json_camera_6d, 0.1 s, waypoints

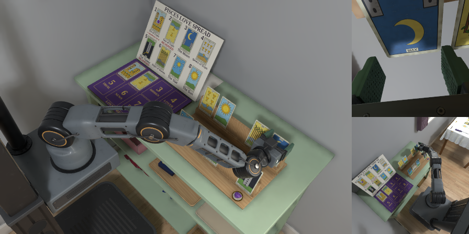R 365 86 1189, 73 -40 55, -68 -56 48, 74. Base. Camera 1121, 0 -64 -76
{"arm": {"position": [0.365, 0.086, 1.189], "rotation": [-0.111, 0.727, 0.678, -0.675, -0.555, 0.485], "gripper": 0.074}, "base": [0.000, 0.000, 0.000]}

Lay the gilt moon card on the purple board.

{"arm": {"position": [0.364, 0.089, 1.192], "rotation": [-0.112, 0.727, 0.677, -0.675, -0.556, 0.486], "gripper": 0.074}, "base": [0.000, 0.000, 0.000]}
